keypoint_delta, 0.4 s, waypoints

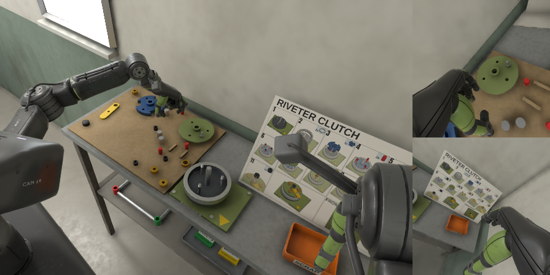R 212 354 184, 0 100 0, 67 0 74, 96, tips 15 -12 123, 21 106 124, 4 106 125, -13 107 122, -28 104 102. L -84 654 764, -1 99 -15, -86 -8 -50, 27, tips 16 -18 107, 16 -76 108, 6 -44 74, -10 -40 66, -22 -39 59. Base. Camera 736, 5 70 71, 100 -7 0

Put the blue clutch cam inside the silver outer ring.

R499500501 L388538628509500493524494483t500501500i499499500m500500500r500500500l501500500 B500500500
